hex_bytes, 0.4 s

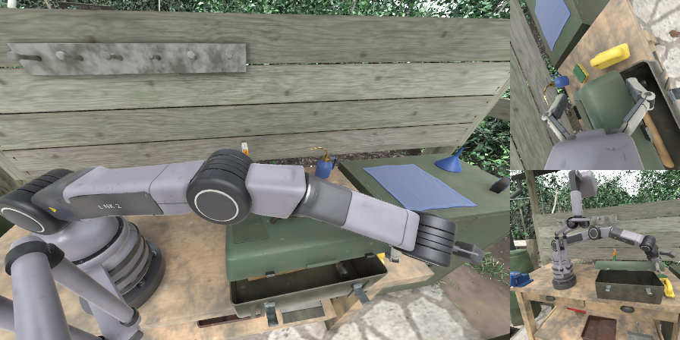R 316 360 245, 41 73 54, -7 62 -78, 92. Camera 582, 0 59 81, 100 0 0

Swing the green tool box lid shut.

82B9DB9148A08448D6006
